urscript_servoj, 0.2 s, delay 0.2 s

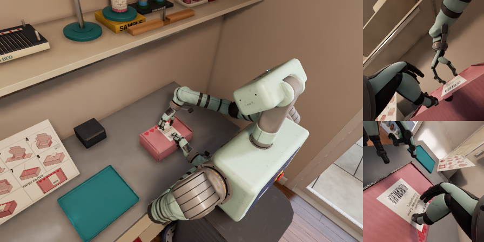R joints 44 27 -35 79 97 -86 -25, 490 -73 93, 0 0 -100, 8 100 0, 40, tips 12 14 104, 18 65 105, 3 67 106. L joints 23 11 -79 99 -38 -107 131, 374 -31 119, 84 -4 -55, -55 -12 -83, 40, tips 12 -4 105, 12 -75 105, 6 -37 62. Torso joints 322. Base. Camera -92 491 1017, 44 -52 -73, -68 -73 10
servoj([0.7609, 0.4650, -0.6171, 1.3812, 1.6935, -1.5069, -0.4315]) # right
rq_move(130) # right
set_thumb([0.012, 0.014, 0.104]) # right
set_index([0.018, 0.065, 0.105]) # right
set_middle([0.003, 0.067, 0.106]) # right
servoj([0.4089, 0.1988, -1.3865, 1.7242, -0.6664, -1.8701, 2.2924]) # left
rq_move(129) # left
set_thumb([0.012, -0.004, 0.105]) # left
set_index([0.012, -0.075, 0.105]) # left
set_middle([0.006, -0.037, 0.062]) # left
set_torso([0.322])
set_base([0.000, 0.000, 0.0000])

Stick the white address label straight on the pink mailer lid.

servoj([0.7365, 0.4586, -0.6209, 1.3808, 1.6767, -1.4899, -0.4496]) # right
rq_move(132) # right
set_thumb([0.012, 0.013, 0.104]) # right
set_middle([0.003, 0.065, 0.105]) # right
servoj([0.4539, 0.5268, -1.2576, 2.1794, -0.2358, -1.7629, 1.9591]) # left
rq_move(120) # left
set_thumb([0.012, -0.002, 0.104]) # left
set_index([0.012, -0.077, 0.105]) # left
set_base([0.000, 0.000, 0.0001])
